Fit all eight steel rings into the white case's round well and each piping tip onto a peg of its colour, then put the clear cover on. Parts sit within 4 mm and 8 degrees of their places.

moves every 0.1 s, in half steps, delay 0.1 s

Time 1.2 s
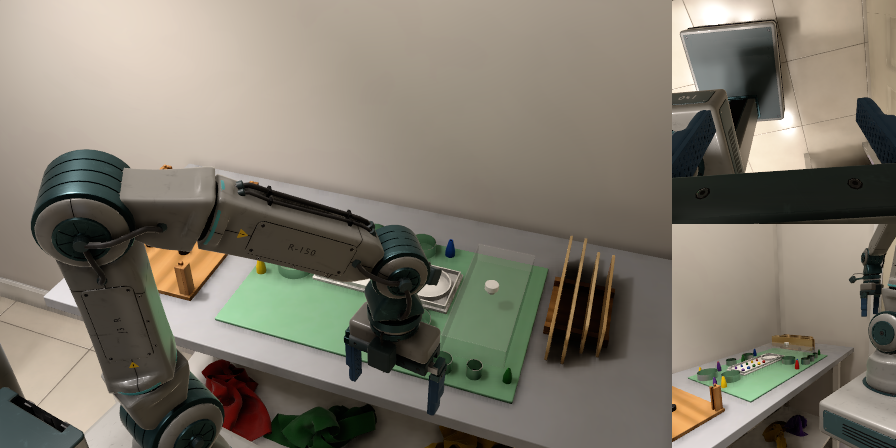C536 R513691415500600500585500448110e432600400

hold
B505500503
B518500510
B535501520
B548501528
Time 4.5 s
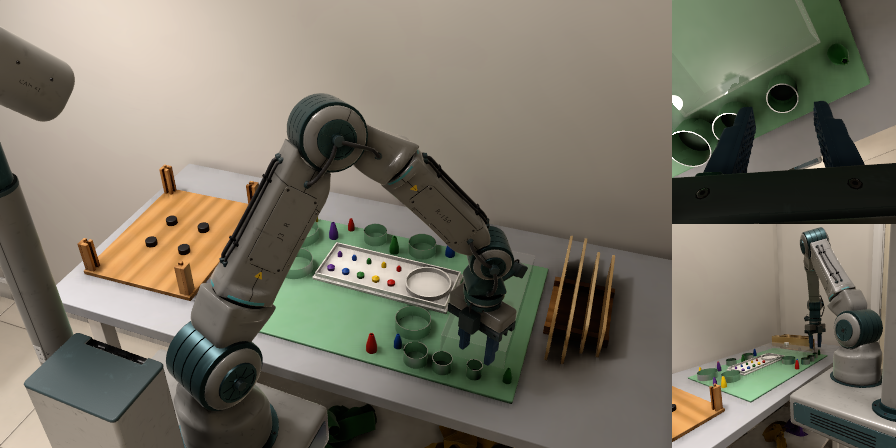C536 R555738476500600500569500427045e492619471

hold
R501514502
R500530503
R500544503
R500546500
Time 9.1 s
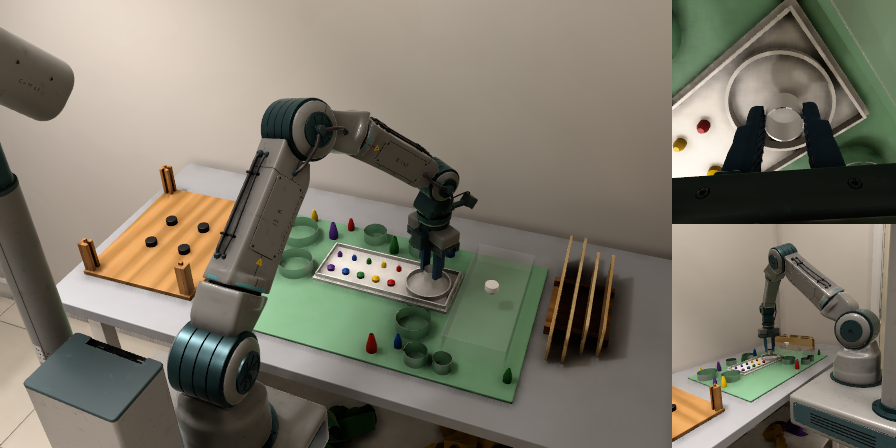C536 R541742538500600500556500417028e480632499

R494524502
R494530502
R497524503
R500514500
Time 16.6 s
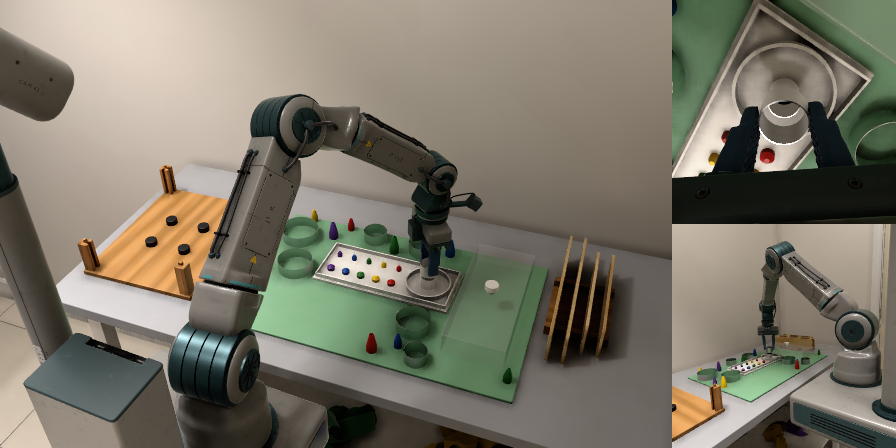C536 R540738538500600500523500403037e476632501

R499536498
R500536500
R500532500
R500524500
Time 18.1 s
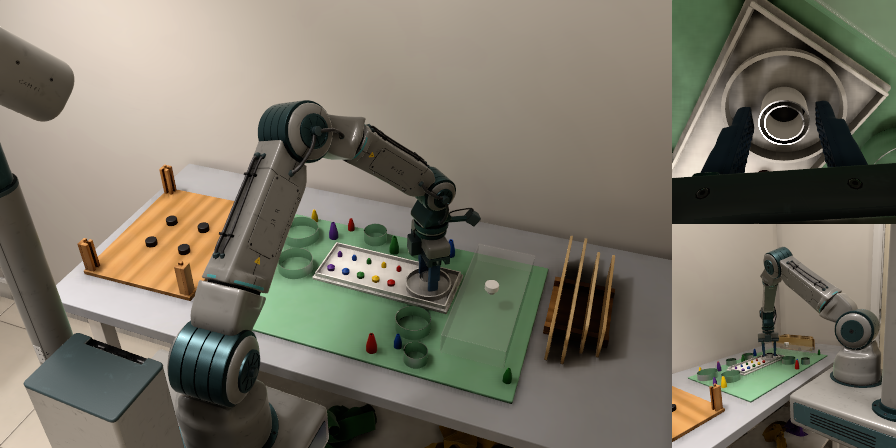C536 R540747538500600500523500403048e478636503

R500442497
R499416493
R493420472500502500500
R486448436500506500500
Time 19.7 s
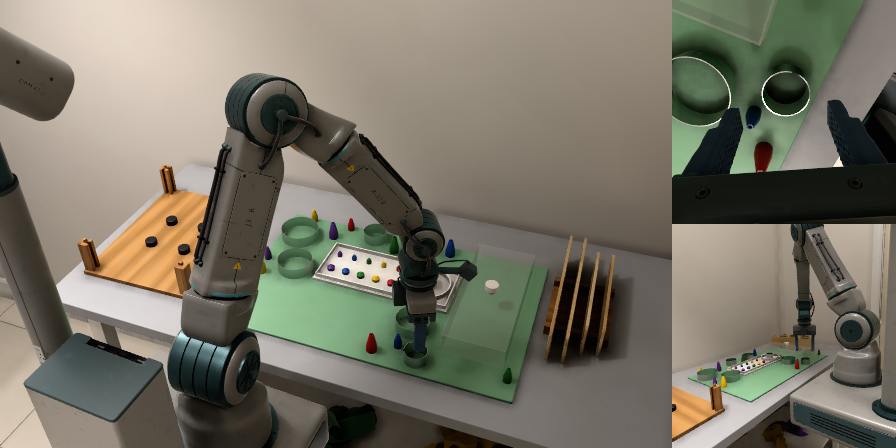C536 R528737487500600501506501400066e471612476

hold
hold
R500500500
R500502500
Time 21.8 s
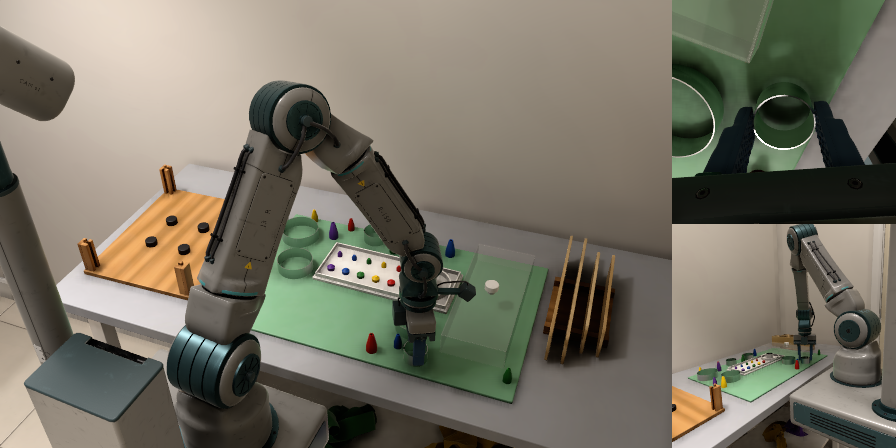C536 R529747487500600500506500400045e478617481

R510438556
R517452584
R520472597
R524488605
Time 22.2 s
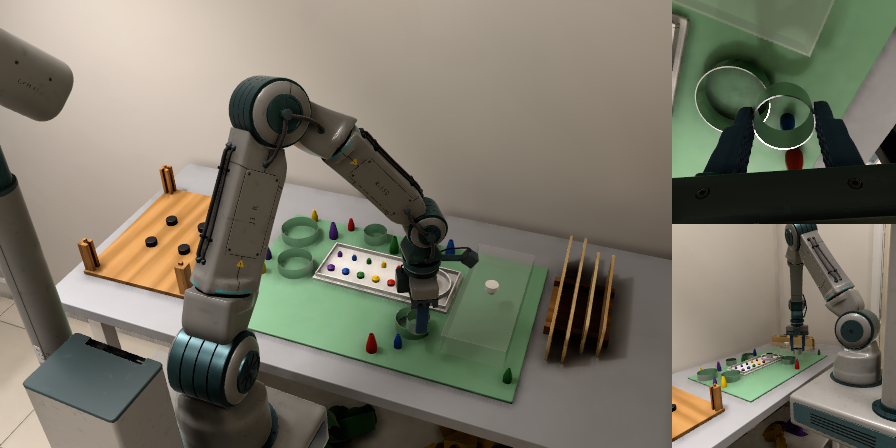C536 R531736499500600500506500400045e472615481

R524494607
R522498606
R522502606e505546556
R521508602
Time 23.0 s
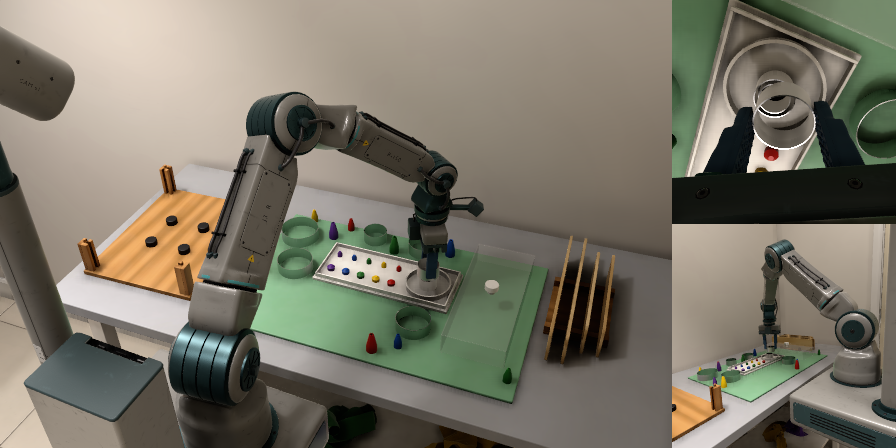C536 R540738537500600500506500400045e474631501

hold
R500500500
hold
hold
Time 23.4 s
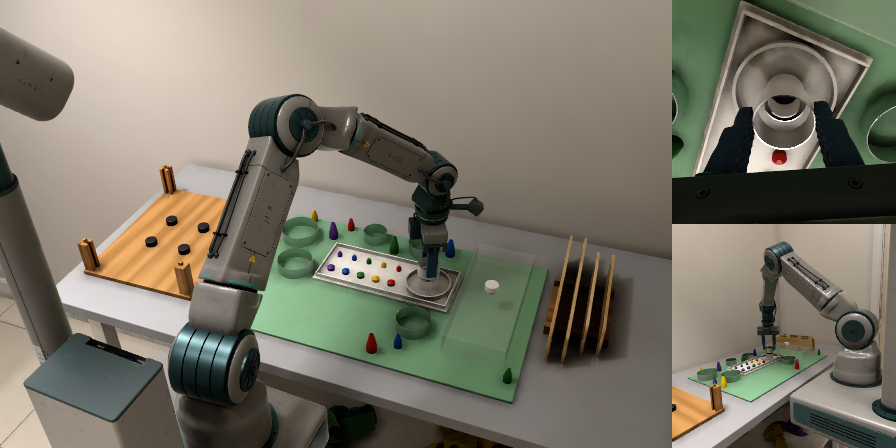C536 R540738538500600500506500400045e475633502

R502510499
R502524499
R502534499
R500536500
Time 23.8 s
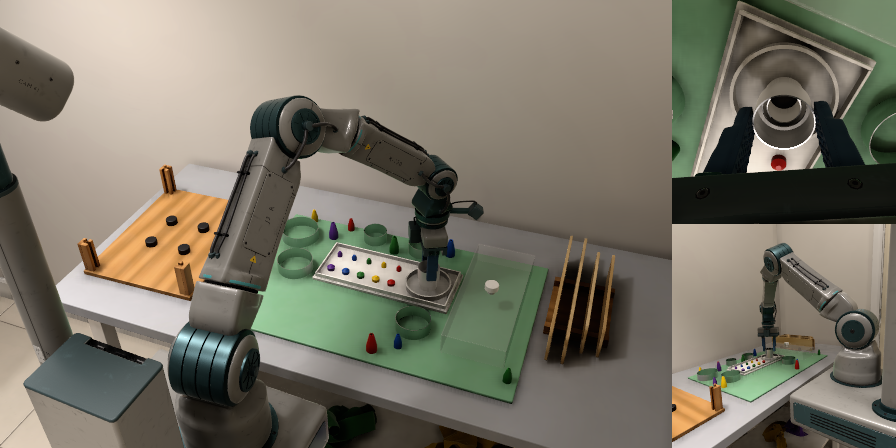C536 R540742538500600500506500400045e475634502

R499532498
R500524500
R500512500
hold
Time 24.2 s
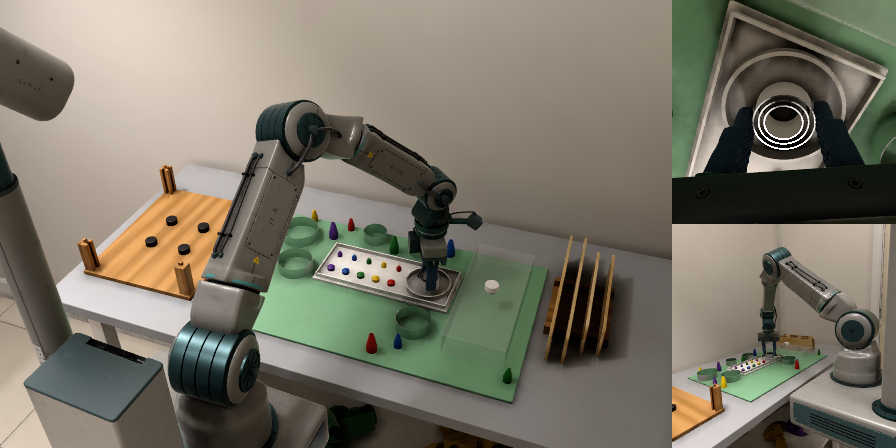C536 R540747538500600500506500400045e477636504

hold
R500502500500500500511
hold
hold
hold
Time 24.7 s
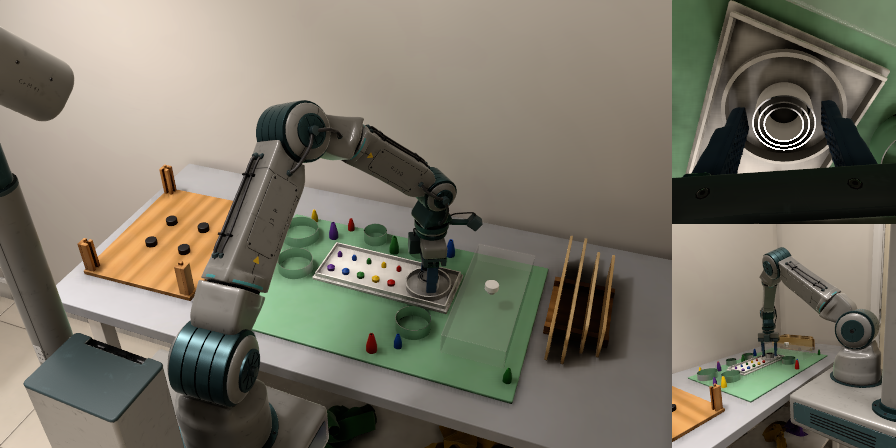C536 R540748538500600500506500400056e477637504

R500486500
R500462500
R494438508
R485420523
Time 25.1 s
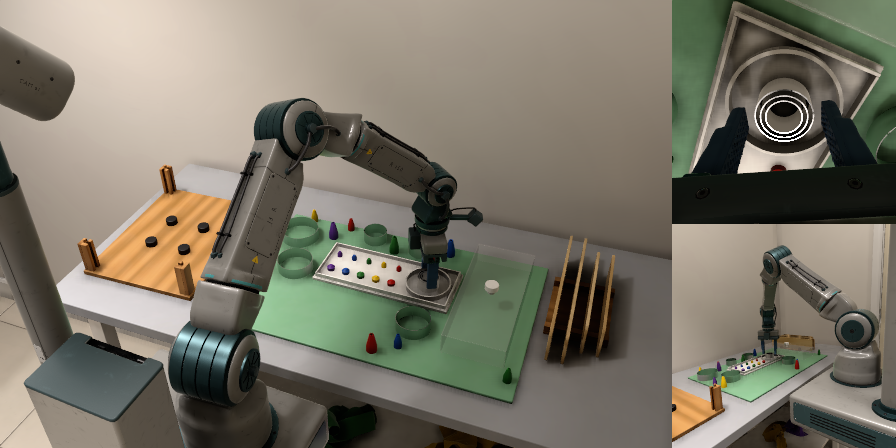C536 R540745538500600500506500400056e477635503

R471428550
R457452577
R444480595500500500518
R440494604e465534539
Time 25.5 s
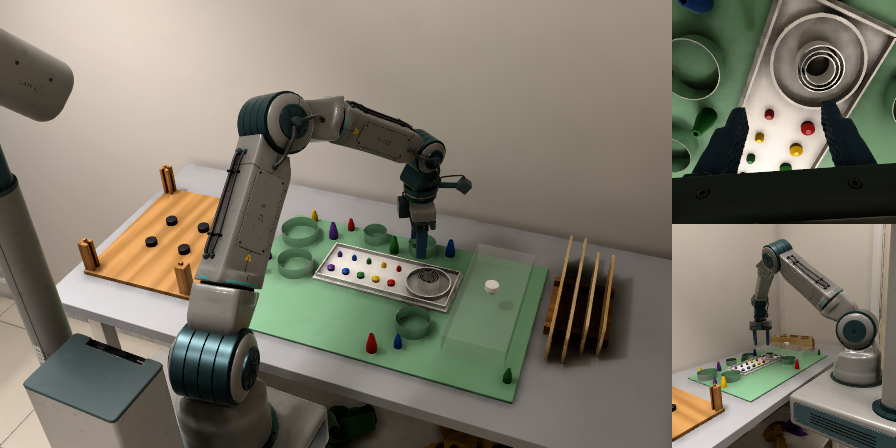C536 R534731550500600501506501400056e471631502

R440500604500500500500
R440504604
R442514600
R446526591500500500500
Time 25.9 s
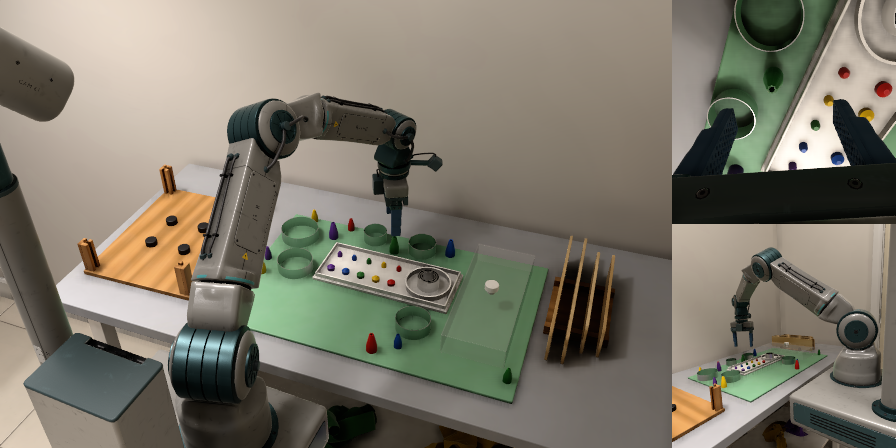C536 R522731571500600500506500400074e465639510

R458536571
R477538542
R493530516
hold
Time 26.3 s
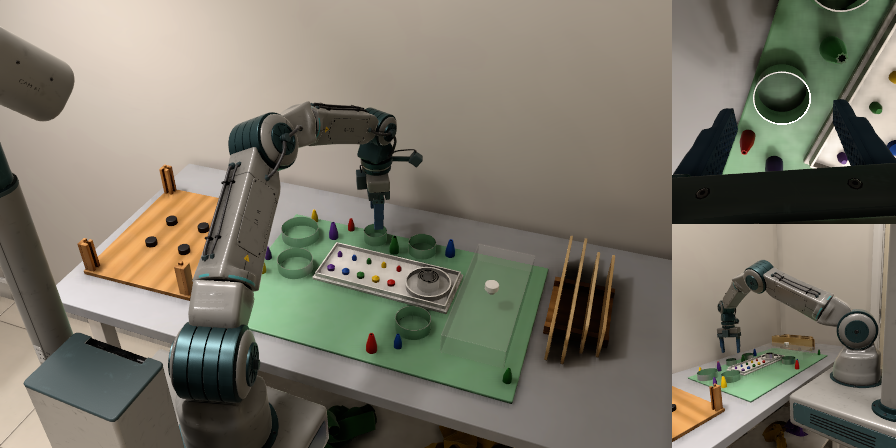C536 R514738583500600500506500400074e463649517

hold
hold
hold
R497514500
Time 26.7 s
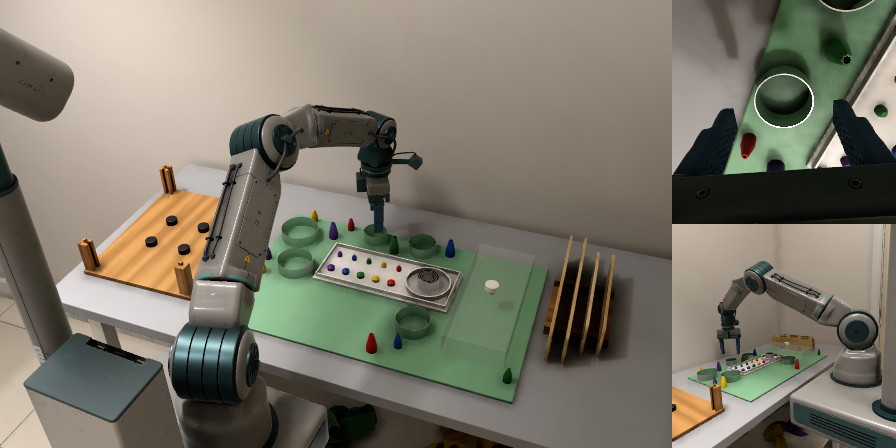C536 R514739583500600500506500400074e463650518

R496528501
R496542501
R499546498
R500538497
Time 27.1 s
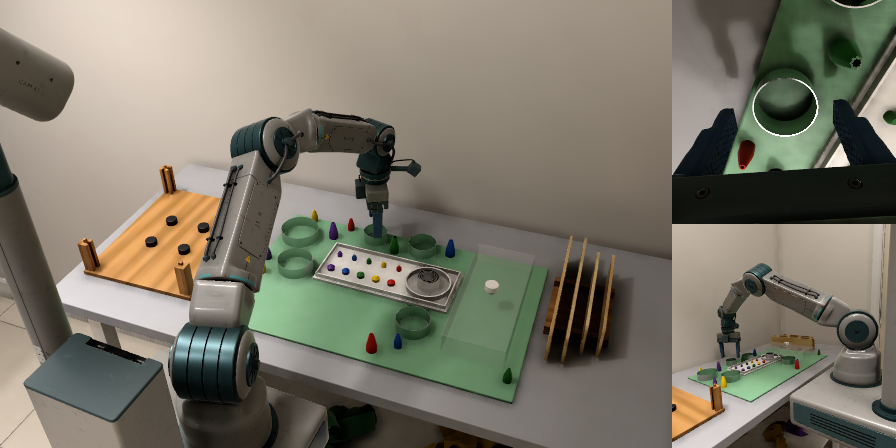C536 R514745583500600500506500400074e463652519

R502524499
R500512500
R500506500
hold
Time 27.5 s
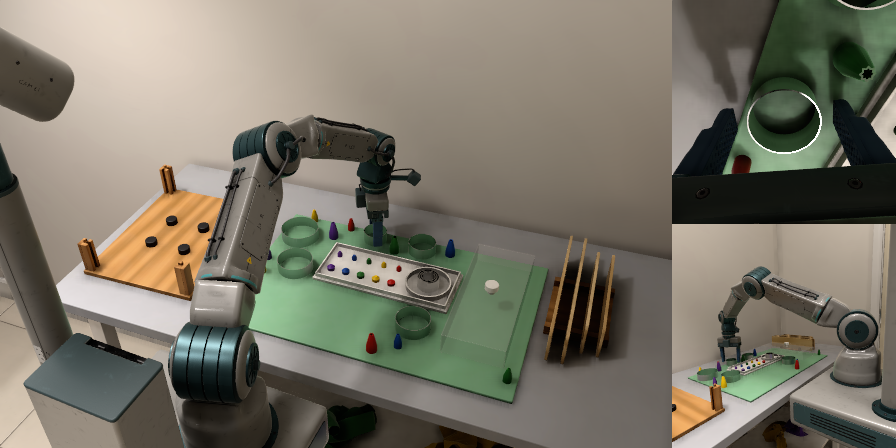C536 R514749583500600500506500400074e464655520

R500498500500500500460
R500500500500500500460
R500500500500500500460
R500500500500500500490
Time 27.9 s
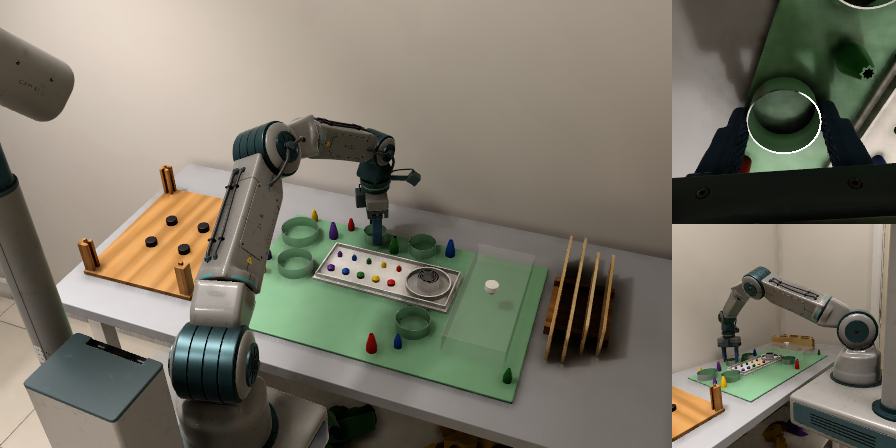C536 R514749583500600500506500400053e464655520

R500496500500500500490
R500476500500500500490
R502450496
R510424481
R522414464
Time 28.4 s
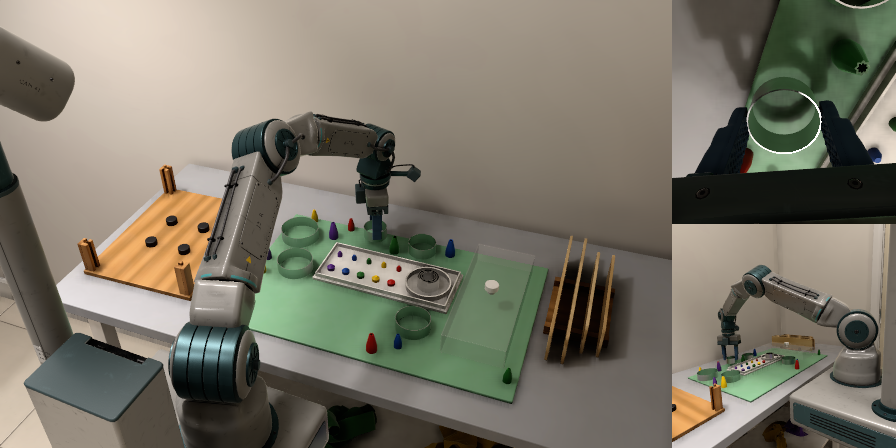C536 R514745583500600500506500400053e463653519

R539430434e501440463
R553456413
R560482399
R563492397
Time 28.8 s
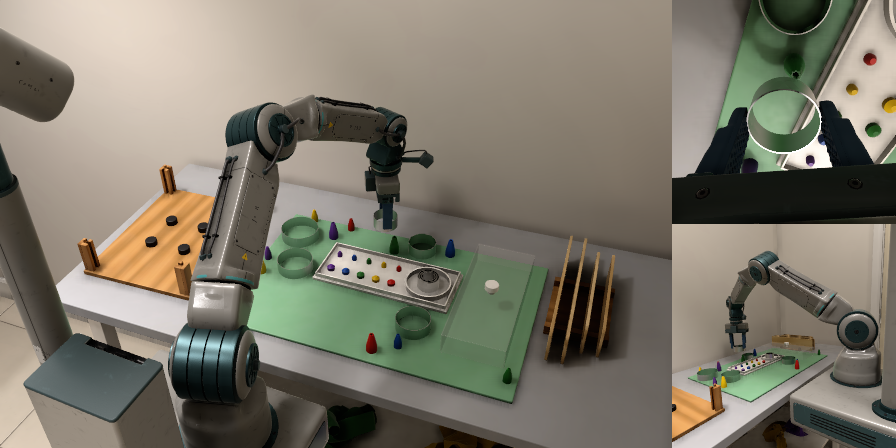C536 R520731571500600501506501400053e464641512

R561500395
R560504396
R558516403
R551528414
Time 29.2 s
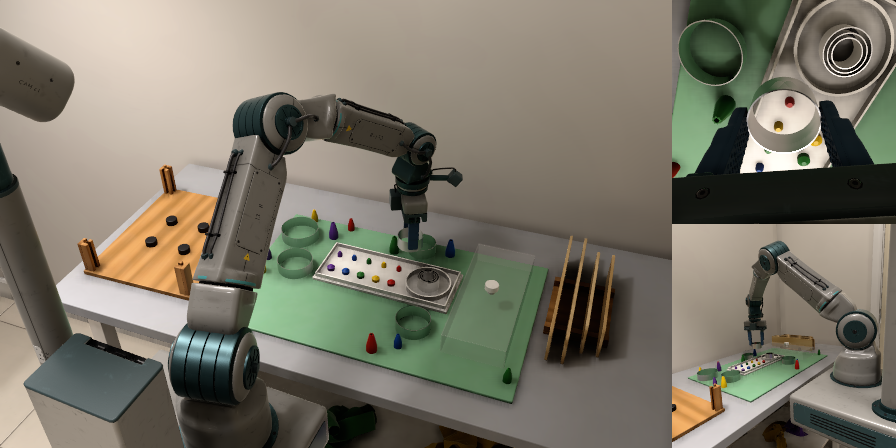C536 R533731551500600500506500400053e469633504

R534538444
R514536476
R502524496
hold
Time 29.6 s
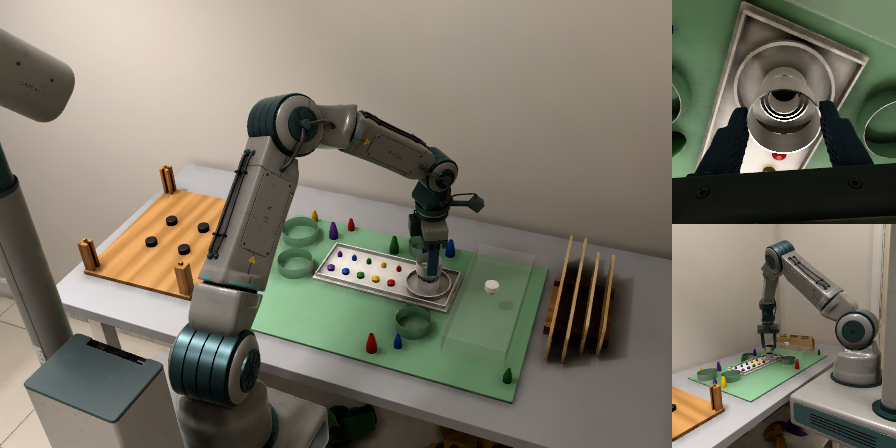C536 R540737538500600500506500400053e475632501

hold
R500500500
hold
R500506500
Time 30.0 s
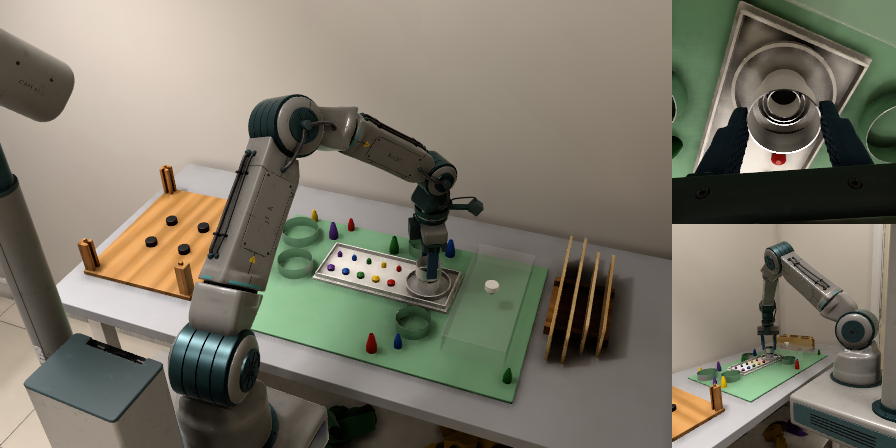C536 R540738538500600500506500400053e475633501

R500516500
R500528500
R500536500
R500534500
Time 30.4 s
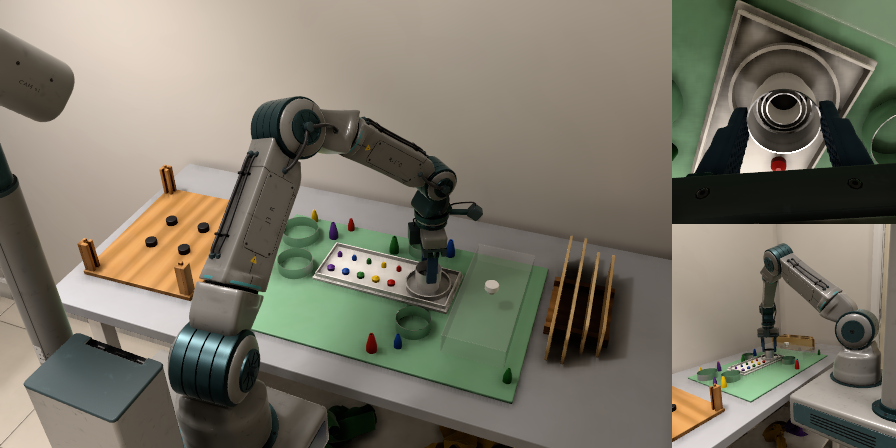C536 R540742538500600500506500400053e476634502

R500528500
R500516500
hold
R500502500
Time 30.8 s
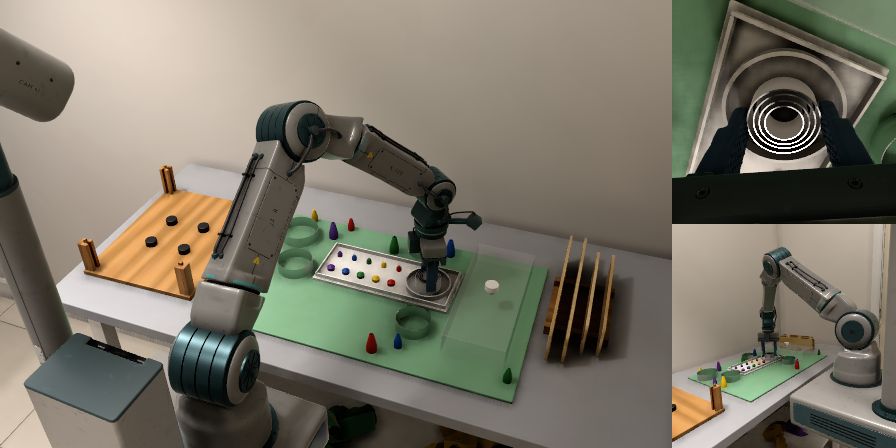C536 R540747538500600500506500400053e477637504

hold
hold
R500502500500500500511
hold
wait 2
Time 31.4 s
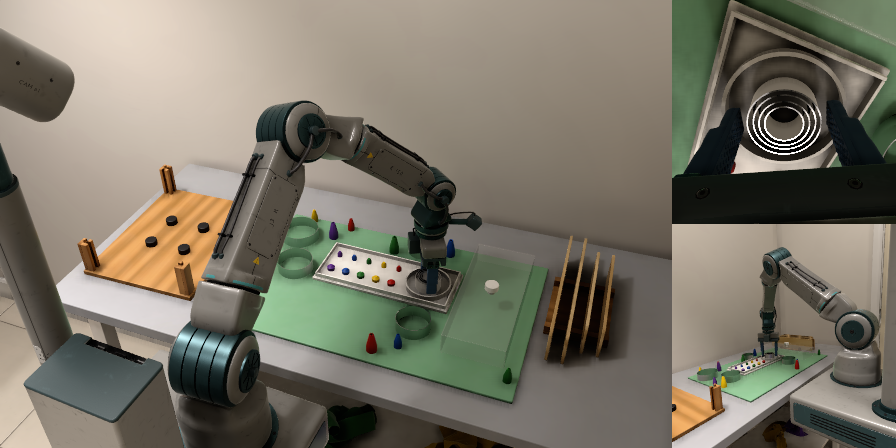C536 R540748538500600500506500400064e477637504

R500488500
R500468500e488486495
R501450517e483488498
R499444550
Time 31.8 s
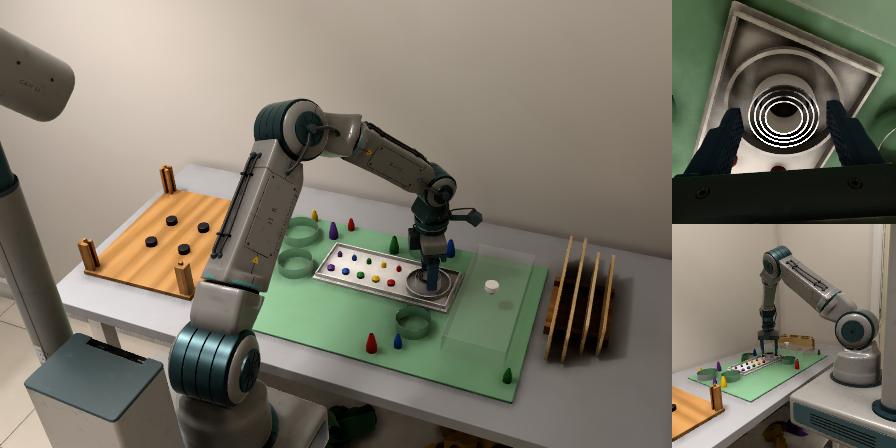C536 R540745538500600500506500400064e476636504

R499454581500500500519
R500474601
R501494605
R501506605
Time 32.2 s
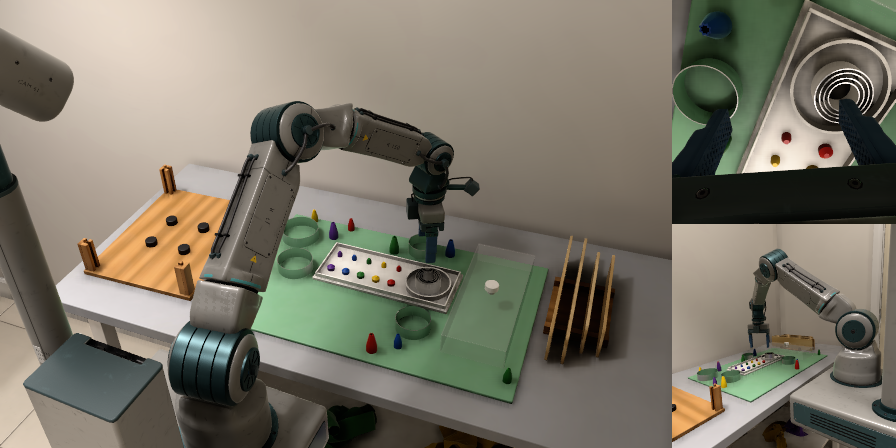C536 R540736555500600500506500400083e475639507

R499512587
R499516558
R501514530
hold
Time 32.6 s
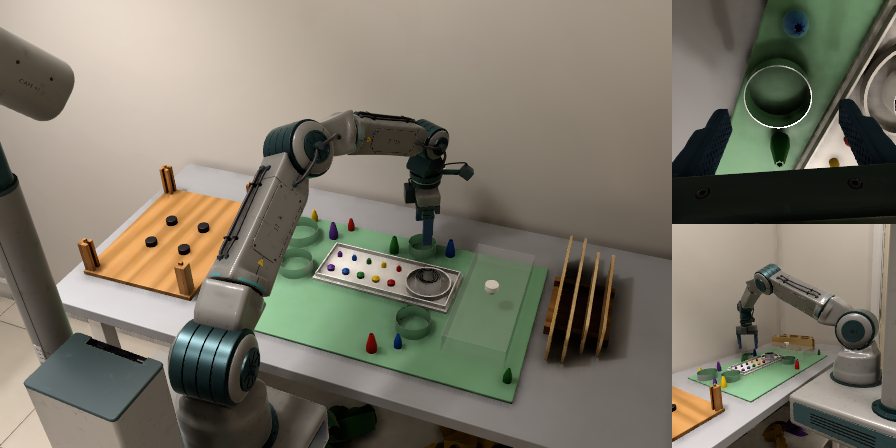C536 R540738570500600500506500400083e478651514

R500502503
hold
hold
R499514498
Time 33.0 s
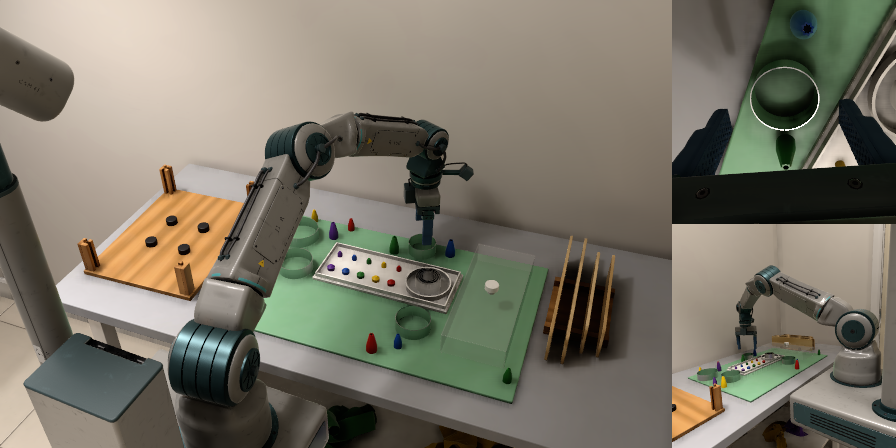C536 R540739571500600500506500400083e479652514

R499528498
R499542498
R500544500
R500536500
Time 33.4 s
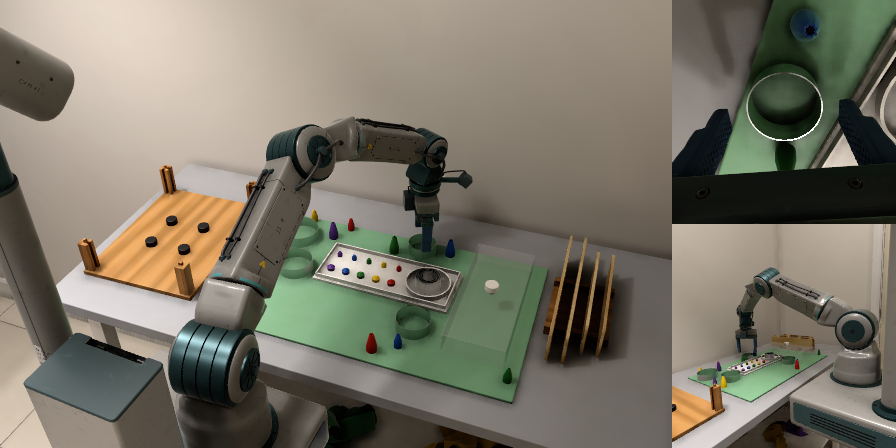C536 R540745571500600500506500400083e479654515

R501524502
R501510502
hold
hold
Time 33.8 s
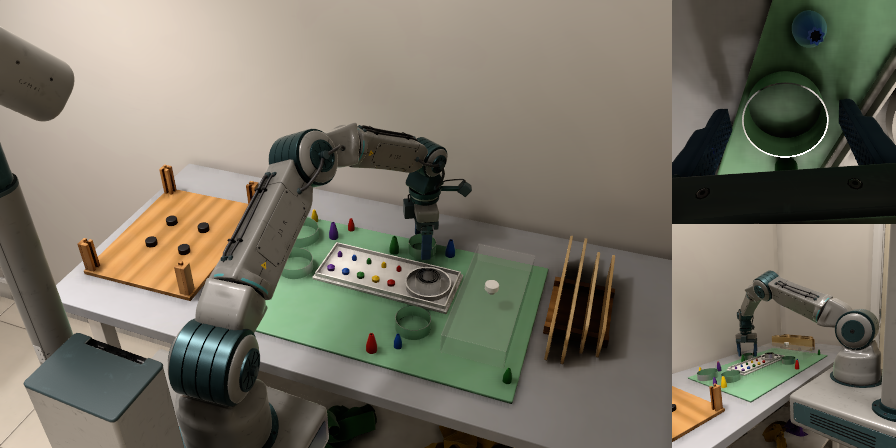C536 R540749571500600500506500400083e480657516

R499500498500500500460
R499500498500500500460
R500500500500500500460
R500500500500500500490
R502490499500500500490
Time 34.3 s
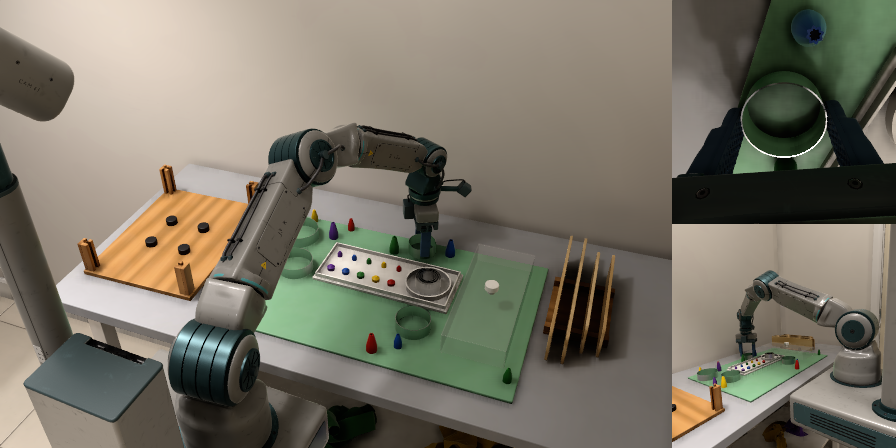C536 R540749571500600500506500400062e479657516

R500470497500500500490
R500446482
R500432453
R500438422e475424463
